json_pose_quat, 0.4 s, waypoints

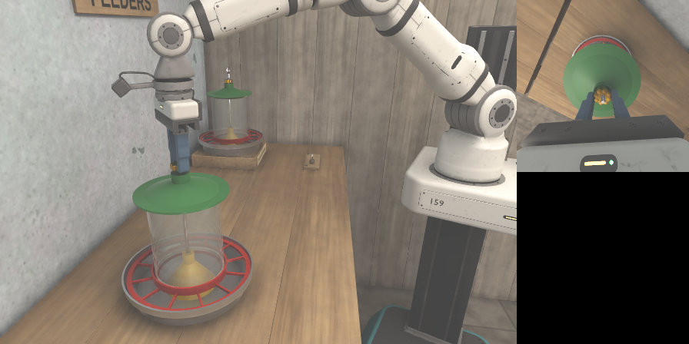R 575 -452 1062, 0 -2 -100, -46 -89 2, 31. Base. Camera 1032 21 1296, -78 -51 -37, -54 84 -1
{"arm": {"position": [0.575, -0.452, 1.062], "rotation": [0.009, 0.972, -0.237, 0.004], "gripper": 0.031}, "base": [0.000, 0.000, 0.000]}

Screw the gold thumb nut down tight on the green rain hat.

{"arm": {"position": [0.577, -0.451, 1.062], "rotation": [0.009, 0.976, -0.216, 0.004], "gripper": 0.044}}
